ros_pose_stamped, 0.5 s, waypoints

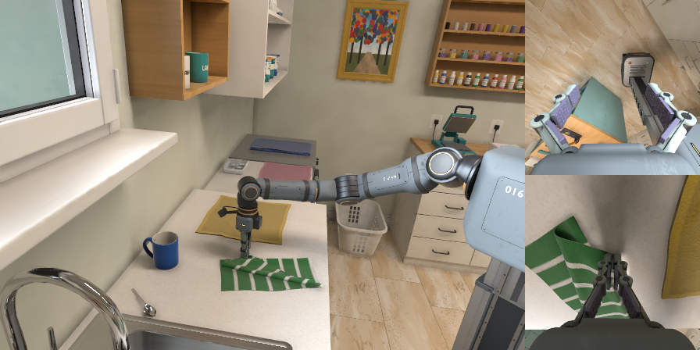R 459 -608 18, 4 3 -100, -81 -58 -5, 2. L 401 337 357, 0 0 -100, 0 -100 0, 106. Camera 1001 174 690, -56 -74 -38, -81 59 6
right_pose: {position: {x: 0.4591, y: -0.6085, z: 0.0184}, orientation: {x: -0.888, y: 0.459, z: -0.010, w: 0.024}}
right_gripper: {position: 0.0018}
left_pose: {position: {x: 0.4009, y: 0.3371, z: 0.3570}, orientation: {x: -1.000, y: 0.000, z: 0.000, w: 0.000}}
left_gripper: {position: 0.1060}

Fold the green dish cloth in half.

right_pose: {position: {x: 0.4642, y: -0.6054, z: 0.0202}, orientation: {x: -0.888, y: 0.459, z: -0.012, w: 0.021}}
right_gripper: {position: 0.0000}
left_pose: {position: {x: 0.4017, y: 0.3366, z: 0.3568}, orientation: {x: -1.000, y: 0.000, z: 0.000, w: 0.000}}
